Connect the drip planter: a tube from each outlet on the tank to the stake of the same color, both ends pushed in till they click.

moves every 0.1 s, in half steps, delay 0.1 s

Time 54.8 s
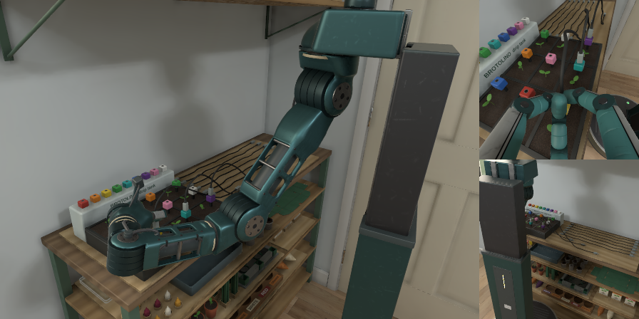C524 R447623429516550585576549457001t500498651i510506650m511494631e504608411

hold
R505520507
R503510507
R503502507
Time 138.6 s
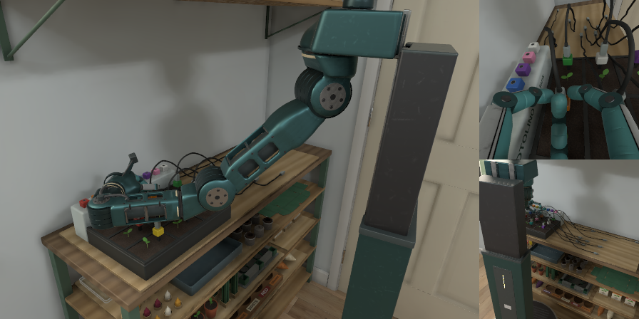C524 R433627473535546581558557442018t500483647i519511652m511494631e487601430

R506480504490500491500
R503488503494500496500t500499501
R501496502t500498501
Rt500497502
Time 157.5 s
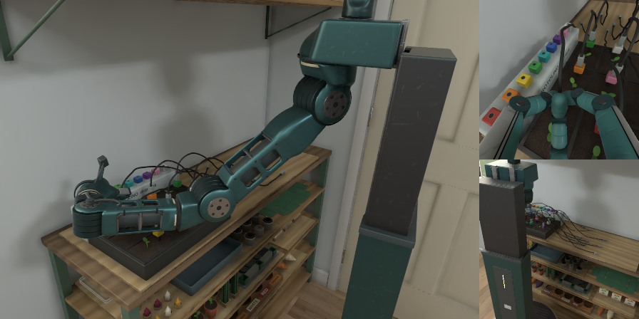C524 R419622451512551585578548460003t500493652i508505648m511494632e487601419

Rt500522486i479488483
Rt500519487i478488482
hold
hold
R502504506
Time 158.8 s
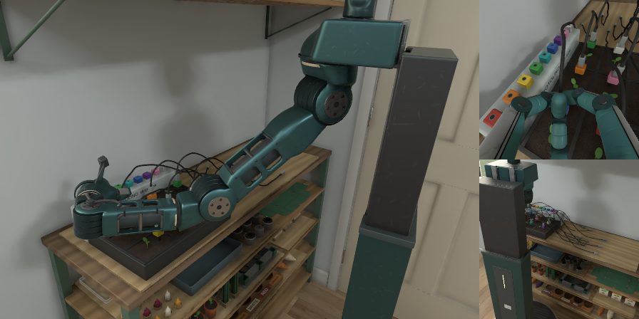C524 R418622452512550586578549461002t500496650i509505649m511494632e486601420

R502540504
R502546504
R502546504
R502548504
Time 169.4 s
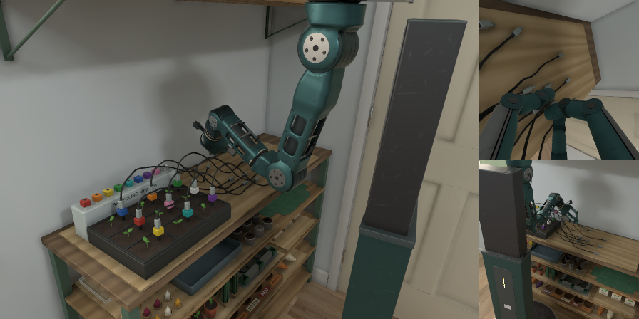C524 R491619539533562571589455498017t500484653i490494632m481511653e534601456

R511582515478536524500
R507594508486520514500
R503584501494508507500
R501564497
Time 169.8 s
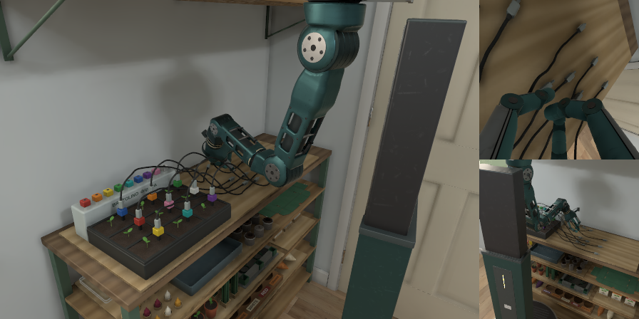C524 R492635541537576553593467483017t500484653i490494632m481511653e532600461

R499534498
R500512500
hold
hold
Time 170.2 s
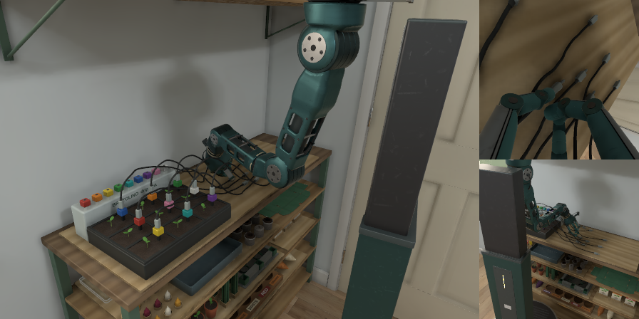C524 R492644541537577552593468482017t500484653i490494632m481511653e533600460

R507502517494500491500
R510506530491502484500
R506514526493502488500
R503522512
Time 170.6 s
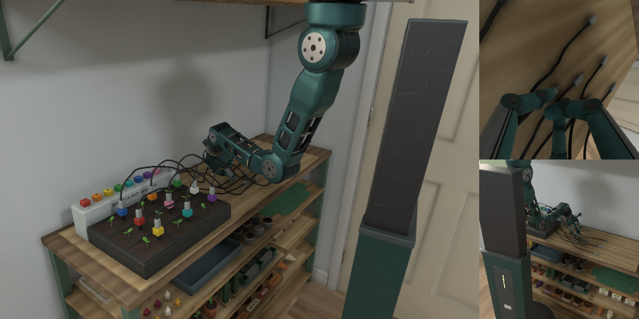C524 R494645545543576549590461483017t500484653i490494632m481511653e530599464

R501524502499500498500
R502522499
R499514498
hold
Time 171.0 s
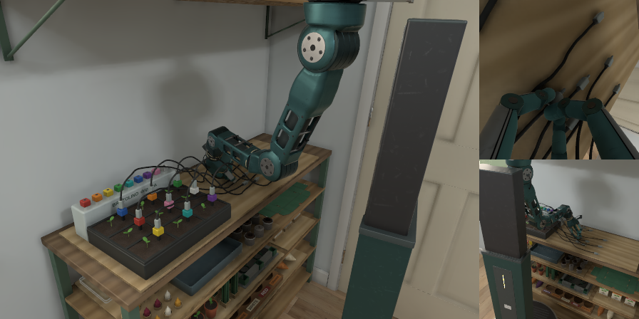C524 R494649545544576549590459483016t500484653i490494632m482511652e529598465

Rt500499500
R500506500
Rt500497501i499499498m501499500
Rt500497501i492496486m518490493
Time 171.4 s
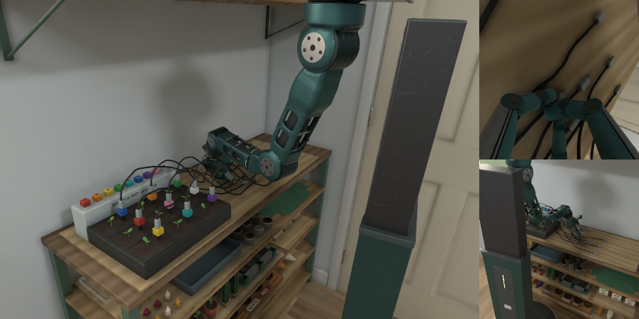C524 R494650545544576549590459483015t500486652i490494632m482510652e529598465

Rt500504501i491495485m521488487
Rt500521492i493496486m521488486
Ri497498488m520488485
Ri499499490
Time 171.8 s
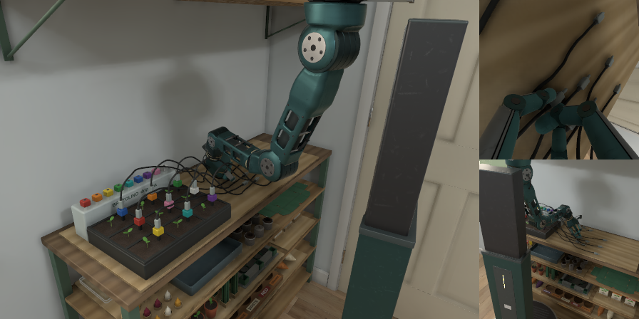C524 R494650545543576549590460483016t500487653i481489616m487507651e529598465

Rt500518491i500500491
Rt500517491i501500491m523487484
Ri501501491
Rt500517491
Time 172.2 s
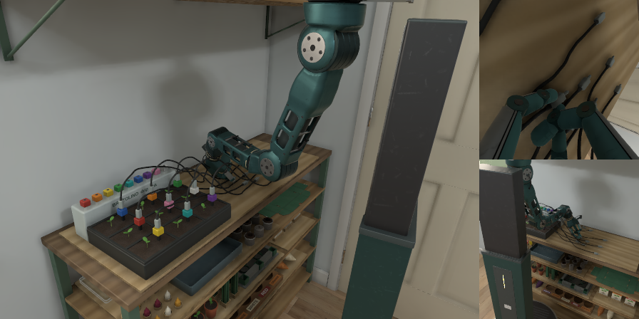C524 R494650545543576549590460483016t500488654i481489603m487508651e529598465

hold
hold
hold
R502498499
R500472496500500504500
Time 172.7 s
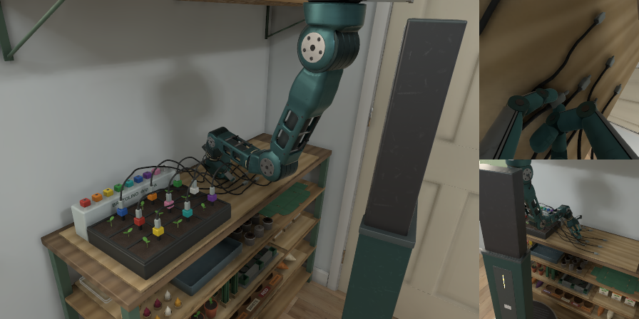C524 R494650545543576549590459483016t500488654i482489599m487508651e529598465

R497440493502500510500
R493412488505500513500
R491396484506500515500
R489390485507500517500
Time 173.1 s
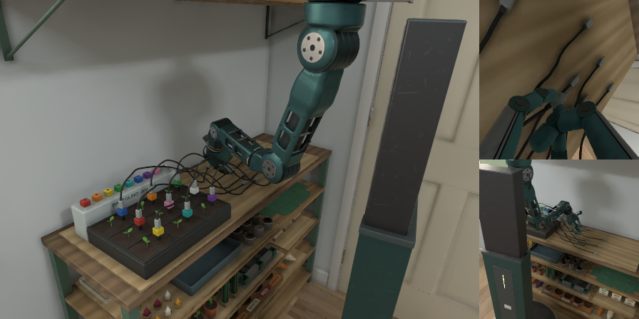C524 R493639544539578550592465483016t500488654i482489599m487508651e531599463

R490390487505500517500
R490390487504500516500
R490390487506502515500
R490392487506502515500
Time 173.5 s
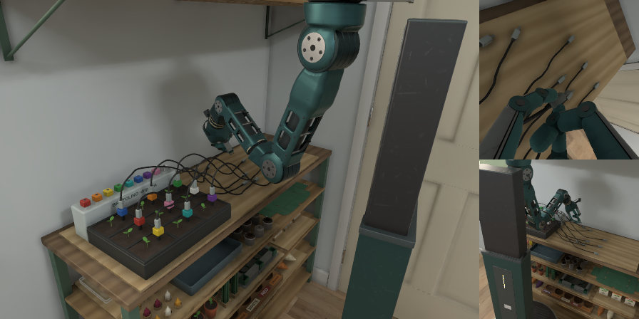C524 R491618541529580553596477482016t500488654i482489599m487508651e530598464

R489394483506500519500
R475402471509494529500
R460416460514488540500
R442436448514482544500
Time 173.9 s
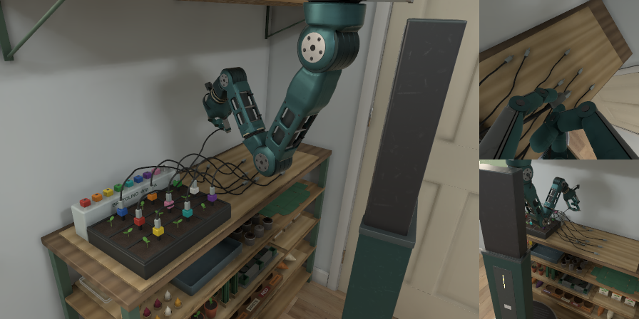C524 R487592536514580558598495482016t500488654i482489599m487508651e525596469

R429454438509476544500
R423466432502474538500
R421474433498474533500
R419480434495474530500
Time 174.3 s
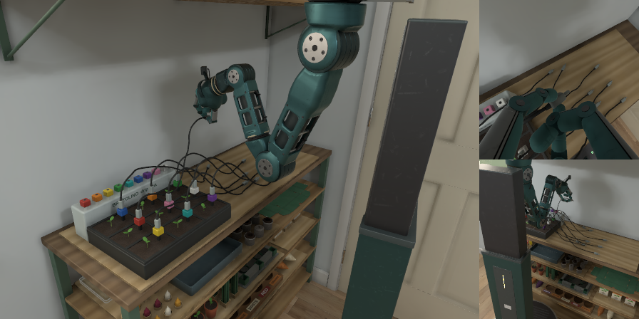C524 R474582526484576563597524497016t500488654i482489599m487507651e527598463

R417484434494472526500
R416488433490472523500
R418492432487474521500
R417494430484474519500
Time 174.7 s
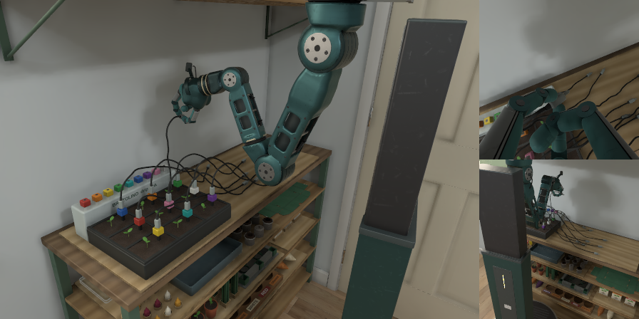C524 R454577509454572552588545515016t500488654i482489599m487507651e526598460

R417498430482474518500
R418502432478476515500
R418506432475476512500
R418510432472478511500
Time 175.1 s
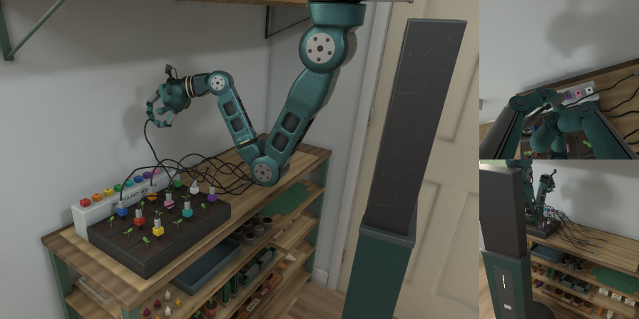C524 R436577493437571533578558523016t500488654i482489599m487507651e522598458

R418514432470480510500
R420522431466480507500
R421530433463482504500
R424540436458486502500
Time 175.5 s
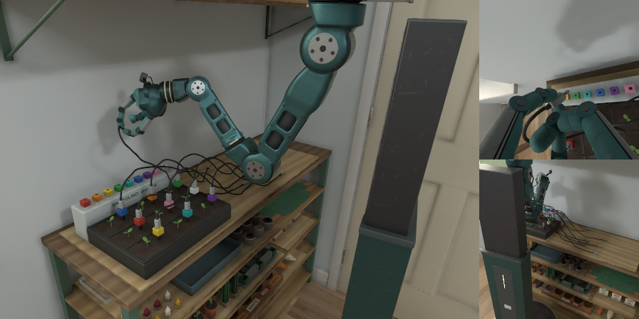C524 R418580478430571506570568520016t500488654i482489599m487507651e516595458

R429548438452488498500
R435562442446494494500
R444576447441500492500
R457590459437506489500
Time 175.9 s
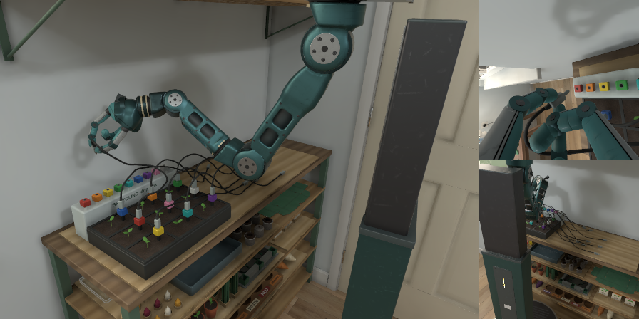C524 R404588465431569480570571505016t500488654i482489599m487507651e510593457

R472594473438512486500
R483584485449514486500
R493566494461514488500
R499536498480508493500
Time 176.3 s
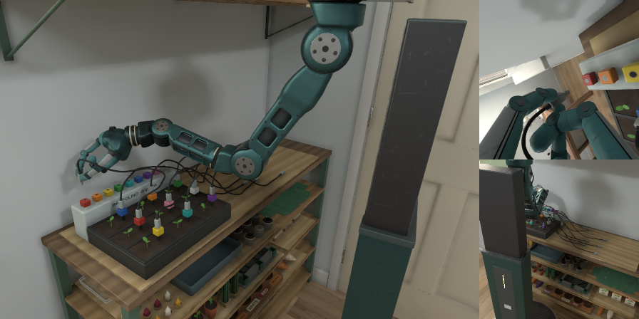C524 R396608455435560452576557469016t500488654i482489599m487507651e509592457

R502514499
R500502500500500500500
R500500500
hold
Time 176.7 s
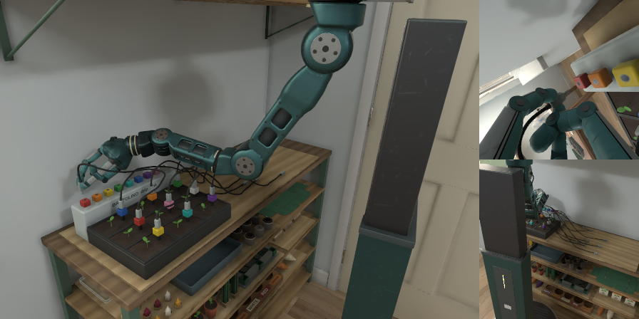C524 R396613455436557449576551461016t500488654i482489599m487507651e509592457

R501502502
R501514502504500498500
R503526503507500497500
R503524503
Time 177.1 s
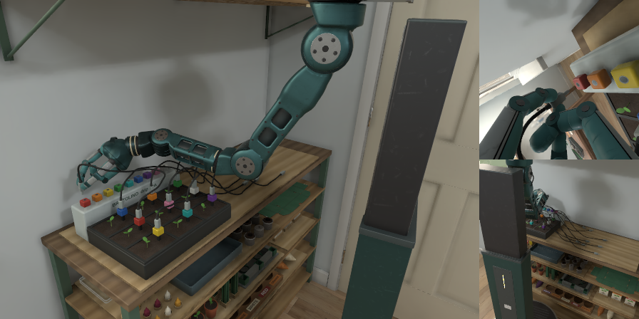C524 R395614455436557449576551461016t500488654i482489599m487507651e509592457

R501520502504500498500
R500518500
R500520500
R501524502
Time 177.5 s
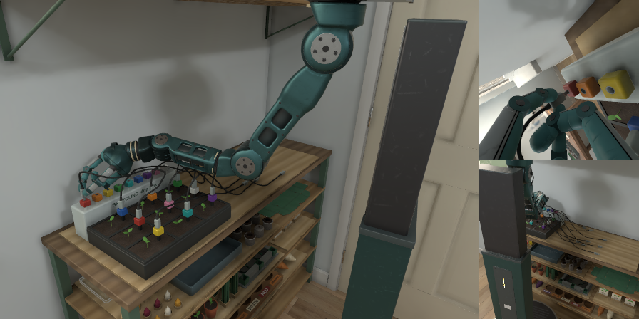C524 R396619456436560451577552463016t500488654i482489599m487508651e509592457

R501528502499502498500
R500526500
R499522498
R499512498
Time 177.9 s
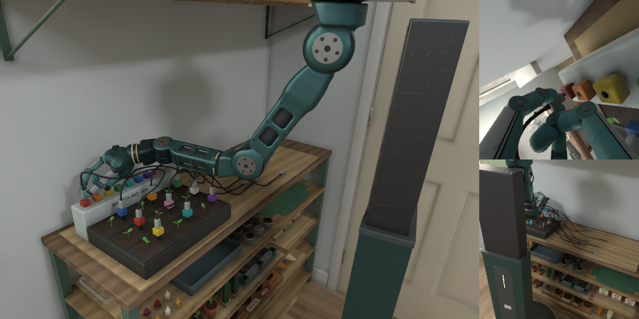C524 R396620456435558451576552462016t500488654i482489599m487508650e509592457

R499502498
hold
R499502498
hold
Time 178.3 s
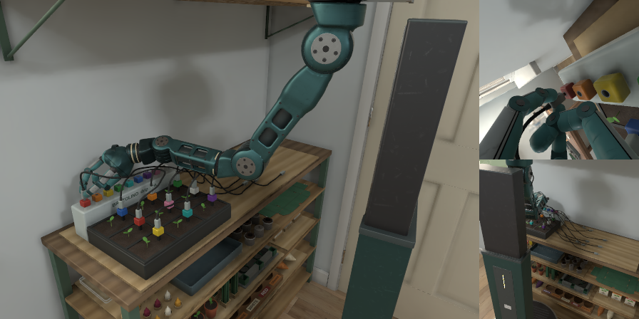C524 R396620456436559451577552462016t500488654i482489599m487507650e509593457

hold
Rt500501498m505497496
Rt500482500m487507500
hold
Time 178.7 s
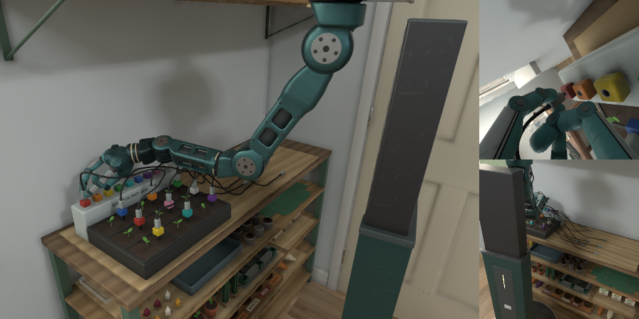C524 R396620456436560451577551462016t500488654i482489599m487508650e509592457

Rt500483500m485509502
Rt500498497m498501502
Rt500508496m505497502
Rt500512495m507496501
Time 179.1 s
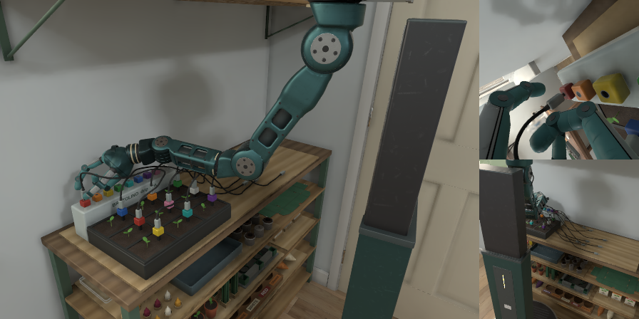C524 R396621456436560451577551462039t500469653i482489599m473515651e509593456

Rt500509496m505497500
Rt500505498
Rt500503499
Rt500501500
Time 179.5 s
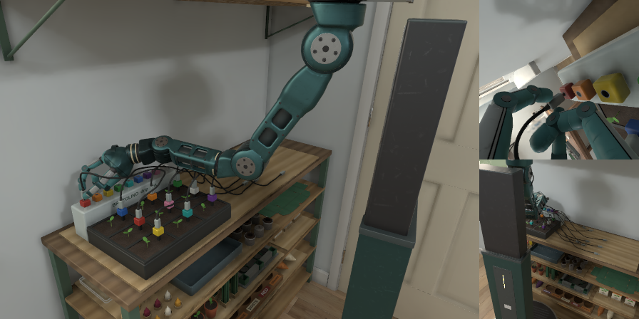C524 R396620456436560451577551462025t500482648i482489599m481511652e509592456

hold
R500498500
R497492497493500499500
R496484495488498498500
R496482495486500497500
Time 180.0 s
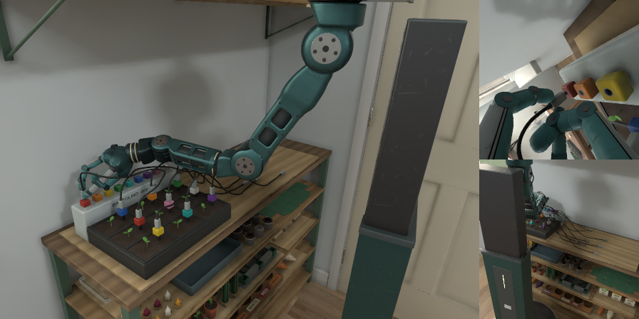C524 R396619455437559449577550461024t500483648i482489599m481511652e509592457

R496484495487500499500
R498490496491500499500
hold
hold
